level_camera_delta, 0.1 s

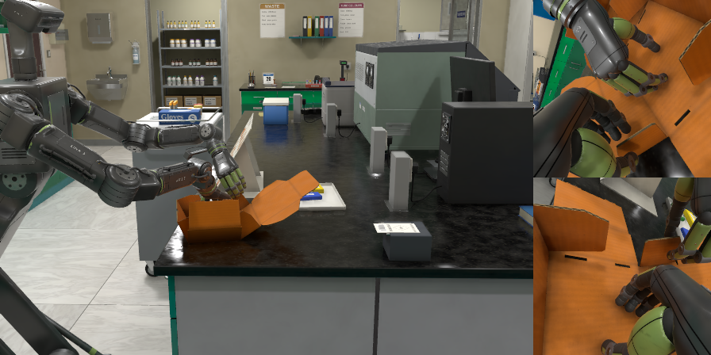R -176 583 1715, 0 100 1, 40 -1 92, 44, tips 16 16 124, 21 75 125, 4 75 125, -12 76 122, -28 78 109. L -115 518 1824, 43 90 7, -10 -3 99, 23, tips 15 -29 124, 21 -67 125, 4 -66 125, -13 -66 122, -28 -67 110. Base. Camera 600, 0 25 97, 100 1 0

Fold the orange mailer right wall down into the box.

R499513497500500500484t500510500i500495500m500497500r500500500l500500500 L506515502500500500496t500499500i500502500m500502500r500502500l500501500 B500500500
